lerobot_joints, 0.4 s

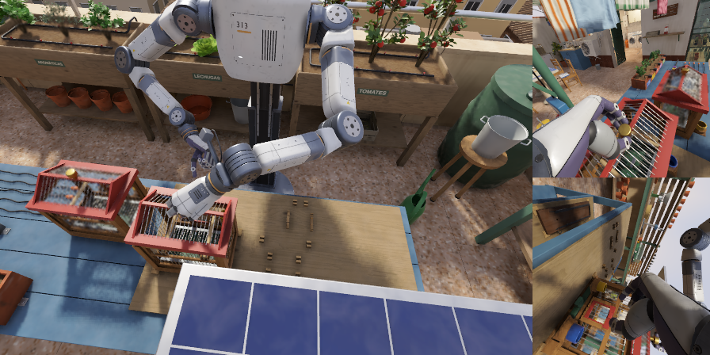R joints -7 57 -43 126 -22 -15 -14, 416 -153 163, 89 1 -45, -1 100 0, 22, tips 15 21 124, 15 73 125, 7 44 74, -10 40 66, -21 39 59. L joints 65 11 -60 73 72 -54 18, 626 -117 325, -19 -43 -88, -79 61 -13, 18, tips 14 -29 124, 24 -62 125, 6 -61 125, -10 -43 56, -22 -42 51. Torso joints 865. Base. Camera 939 132 923, -59 -6 -81, -14 99 3
{"right_j1.pos": -7.2, "right_j2.pos": 57.3, "right_j3.pos": -42.7, "right_j4.pos": 125.9, "right_j5.pos": -21.9, "right_j6.pos": -15.0, "right_j7.pos": -14.5, "right_grip.pos": 23, "right_thumb_x.pos": 15.3, "right_thumb_y.pos": 20.8, "right_thumb_z.pos": 124.2, "right_index_x.pos": 14.9, "right_index_y.pos": 72.9, "right_index_z.pos": 125.3, "right_middle_x.pos": 6.7, "right_middle_y.pos": 43.6, "right_middle_z.pos": 74.1, "right_ring_x.pos": -9.8, "right_ring_y.pos": 40.5, "right_ring_z.pos": 65.8, "right_little_x.pos": -21.2, "right_little_y.pos": 38.6, "right_little_z.pos": 59.2, "left_j1.pos": 64.7, "left_j2.pos": 11.0, "left_j3.pos": -60.0, "left_j4.pos": 72.5, "left_j5.pos": 72.3, "left_j6.pos": -54.5, "left_j7.pos": 17.9, "left_grip.pos": 19, "left_thumb_x.pos": 14.4, "left_thumb_y.pos": -28.7, "left_thumb_z.pos": 123.9, "left_index_x.pos": 23.6, "left_index_y.pos": -62.1, "left_index_z.pos": 125.2, "left_middle_x.pos": 5.8, "left_middle_y.pos": -61.1, "left_middle_z.pos": 124.6, "left_ring_x.pos": -9.8, "left_ring_y.pos": -43.3, "left_ring_z.pos": 55.7, "left_little_x.pos": -21.7, "left_little_y.pos": -41.6, "left_little_z.pos": 50.9, "t1.pos": 865.4, "forward.pos": 0.0, "left.pos": 0.0, "turn_left.pos": 0.0}

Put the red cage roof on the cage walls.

{"right_j1.pos": -7.2, "right_j2.pos": 57.3, "right_j3.pos": -42.6, "right_j4.pos": 125.9, "right_j5.pos": -22.0, "right_j6.pos": -14.9, "right_j7.pos": -14.4, "right_grip.pos": 24, "right_thumb_x.pos": 15.1, "right_thumb_y.pos": 20.8, "right_thumb_z.pos": 124.2, "right_index_x.pos": 14.9, "right_index_y.pos": 72.8, "right_index_z.pos": 125.2, "right_middle_x.pos": 6.6, "right_middle_y.pos": 43.7, "right_middle_z.pos": 73.5, "right_ring_x.pos": -9.9, "right_ring_y.pos": 40.4, "right_ring_z.pos": 65.1, "right_little_x.pos": -20.7, "right_little_y.pos": 38.7, "right_little_z.pos": 59.0, "left_j1.pos": 65.6, "left_j2.pos": 9.6, "left_j3.pos": -61.1, "left_j4.pos": 71.6, "left_j5.pos": 70.6, "left_j6.pos": -55.0, "left_j7.pos": 19.0, "left_grip.pos": 4, "left_thumb_x.pos": 16.1, "left_thumb_y.pos": -46.7, "left_thumb_z.pos": 118.1, "left_index_x.pos": 22.2, "left_index_y.pos": -53.2, "left_index_z.pos": 122.2, "left_middle_x.pos": 5.3, "left_middle_y.pos": -52.6, "left_middle_z.pos": 120.9, "left_ring_x.pos": -9.9, "left_ring_y.pos": -43.5, "left_ring_z.pos": 55.5, "left_little_x.pos": -21.2, "left_little_y.pos": -41.0, "left_little_z.pos": 51.8, "t1.pos": 865.5, "forward.pos": 0.0, "left.pos": 0.1, "turn_left.pos": 0.0}
